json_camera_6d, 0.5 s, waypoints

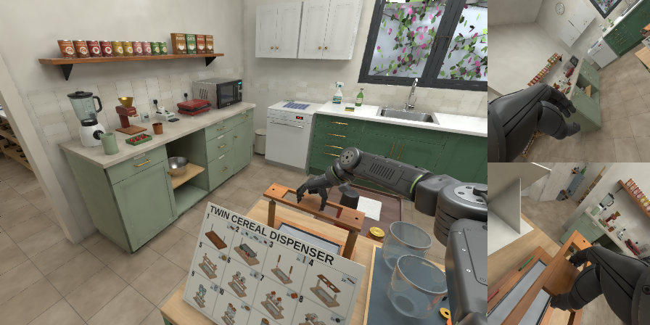R 225 137 740, 0 89 45, -85 -24 48, 60, tips 14 5 105, 20 78 106, 5 78 105, -9 36 47, -18 35 43. L -533 92 288, -7 65 75, -7 75 -66, 16, tips 13 -25 105, 20 -53 105, 5 -54 106, -8 -34 55, -18 -33 50. Base. Head -28 27. Camera 670, 0 -89 -46
{"right": {"position": [0.225, 0.137, 0.740], "rotation": [-0.533, 0.381, -0.755, -0.846, -0.240, 0.476], "gripper": 0.060, "thumb": [0.014, 0.005, 0.105], "index": [0.020, 0.078, 0.106], "middle": [0.005, 0.078, 0.105], "ring": [-0.009, 0.036, 0.047], "little": [-0.018, 0.035, 0.043]}, "left": {"position": [-0.533, 0.092, 0.288], "rotation": [0.995, 0.100, 0.006, -0.071, 0.750, -0.658], "gripper": 0.016, "thumb": [0.013, -0.025, 0.105], "index": [0.020, -0.053, 0.105], "middle": [0.005, -0.054, 0.106], "ring": [-0.008, -0.034, 0.055], "little": [-0.018, -0.033, 0.050]}, "base": [0.000, 0.000, 0.000], "head": [-0.485, 0.476]}

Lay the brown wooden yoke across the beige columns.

{"right": {"position": [0.225, 0.153, 0.743], "rotation": [-0.511, 0.393, -0.764, -0.860, -0.233, 0.455], "gripper": 0.046, "thumb": [0.017, 0.047, 0.094], "index": [0.019, 0.054, 0.105], "middle": [0.004, 0.056, 0.101], "ring": [-0.009, 0.036, 0.047], "little": [-0.018, 0.035, 0.042]}, "left": {"position": [-0.533, 0.092, 0.288], "rotation": [0.995, 0.100, 0.006, -0.071, 0.750, -0.658], "gripper": 0.017, "thumb": [0.013, -0.024, 0.105], "index": [0.020, -0.053, 0.105], "middle": [0.005, -0.053, 0.106], "ring": [-0.008, -0.034, 0.055], "little": [-0.017, -0.032, 0.049]}, "base": [0.000, 0.000, 0.000], "head": [-0.485, 0.476]}
